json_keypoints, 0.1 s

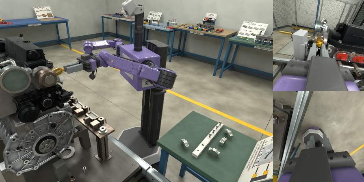R 319 -411 175, 0 1 -100, -50 -86 0, 30. L 571 325 499, 94 35 -1, 35 -94 1, 18. Base. Camera 639 1138 823, -40 -77 -49, -90 44 3
{"right": {"points": [319.8, -411.5, 295.3, 331.9, -389.5, 175.3, 307.0, -432.2, 175.2]}, "left": {"points": [458.1, 283.1, 500.3, 577.2, 307.1, 499.6, 563.9, 343.0, 499.3]}, "base": [0.0, 0.0, 0.000]}

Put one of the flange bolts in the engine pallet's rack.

{"right": {"points": [319.4, -411.5, 295.4, 331.6, -389.5, 175.5, 306.6, -432.2, 175.4]}, "left": {"points": [440.2, 300.2, 490.3, 555.6, 337.0, 481.6, 538.2, 370.8, 477.2]}}
